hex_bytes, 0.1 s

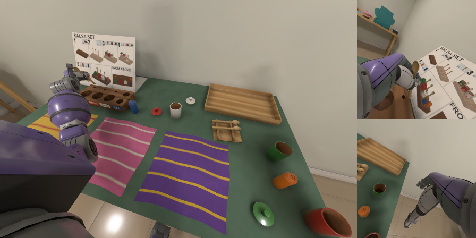R 468 217 99, 0 100 0, 47 0 88, 96, tips 15 -12 123, 21 106 124, 4 106 125, -13 107 122. L -505 321 619, 22 37 90, 96 9 -27, 0, tips 15 -43 123, 20 -52 125, 4 -50 124, -12 -50 121. Base. Head 28 48. Camera 450, 0 74 67, 100 0 0

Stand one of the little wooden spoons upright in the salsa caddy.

8008008008008008000008008008008008008008008008008008008007FA7FF80E8047B681EFFF800800800800800800800800800800800800800800800800800
